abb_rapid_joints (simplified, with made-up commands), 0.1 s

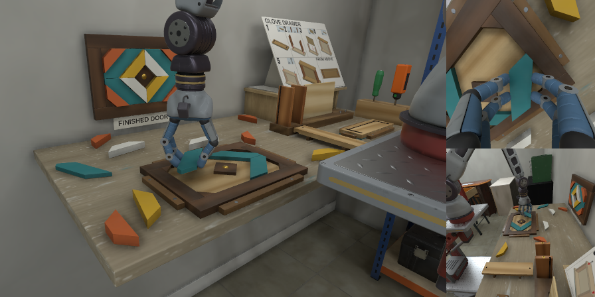R joints -24 41 122 2 17 -25, 654 190 44, 0 1 -100, 67 74 0, 33, tips 19 -24 146, 18 25 147, -18 24 146, -18 -25 146. Torso joints 492. Camera 158 526 287, 71 -62 -34, -64 -76 4
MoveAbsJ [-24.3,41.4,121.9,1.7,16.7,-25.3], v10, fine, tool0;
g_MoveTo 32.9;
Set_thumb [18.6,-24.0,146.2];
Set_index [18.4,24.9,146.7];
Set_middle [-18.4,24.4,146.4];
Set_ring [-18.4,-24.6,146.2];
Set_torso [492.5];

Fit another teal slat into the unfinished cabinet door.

MoveAbsJ [-24.2,41.7,121.7,1.8,16.6,-25.4], v30, fine, tool0;
g_MoveTo 17.9;
Set_thumb [18.6,-13.5,142.7];
Set_index [18.4,9.0,141.7];
Set_middle [-18.4,9.1,141.8];
Set_ring [-18.4,-10.4,141.6];
